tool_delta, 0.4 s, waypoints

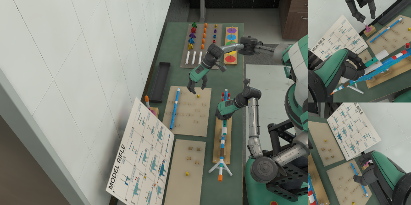R 96 1122 1088, 0 100 0, -92 0 -39, 36, tips 15 21 124, 24 72 125, 6 72 125, -10 40 66, -21 39 59. L 209 1176 936, -1 100 0, 98 1 -20, 11, tips 15 -31 124, 23 -58 125, 6 -57 126, -9 -40 61, -20 -38 57. Base. Camera 2188, -9 74 67, 99 12 0

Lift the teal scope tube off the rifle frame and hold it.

R500500500500500500499t500500500i500500500m500499500r500500500l500500500 L500499496500500500489t501489497i499504499m500506497r500500499l500499500 B500500500
